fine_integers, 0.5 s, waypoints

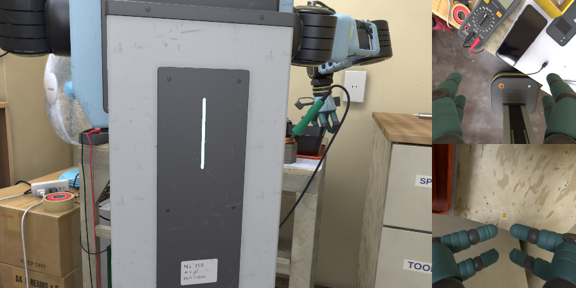R 511 -545 642, -4 -17 -99, 98 -19 0, 13, tips 19 -15 109, 19 15 109, -19 15 109, -19 -14 109. L 452 101 795, 0 0 -100, 0 -100 0, 112, tips 19 66 131, 19 -66 131, -19 -66 131, -19 66 131. Base. Camera -582 83 841, 95 -23 -19, -22 -97 3
51074,-54496,64193,23393,19219,-2030,1291,1856,-1459,10878,1857,1452,10916,-1857,1451,10916,-1857,-1450,10916,45195,10083,79452,-31401,-5,31,11170,1856,6610,13105,1857,-6607,13105,-1857,-6607,13104,-1857,6613,13102,0,0,0

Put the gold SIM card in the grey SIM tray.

51122,-54467,61334,23492,19130,-2039,1321,1856,-1413,10866,1857,1413,10921,-1857,1412,10921,-1857,-1411,10921,45201,10088,79445,-31400,-7,35,11170,1856,6610,13104,1857,-6607,13105,-1857,-6607,13104,-1857,6613,13102,-2,4,-1
